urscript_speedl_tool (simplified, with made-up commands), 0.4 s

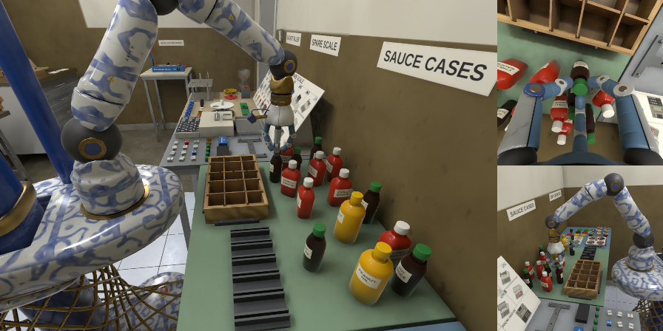R 93 339 648, 1 100 1, 19 -1 98, 27, tips 0 -21 147, 19 11 147, -19 11 147. Base. Camera 465, 0 53 85, 100 0 0

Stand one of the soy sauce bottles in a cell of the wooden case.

speedl(in_tool([0.000, 0.000, 0.007, 0.00, 0.00, 0.00]), a=5)
rq_move(245)
set_thumb([0.000, 0.018, -0.006])
set_index([-0.021, -0.011, -0.008])
set_middle([0.019, -0.011, -0.009])
set_base([0.000, 0.000, 0.000])
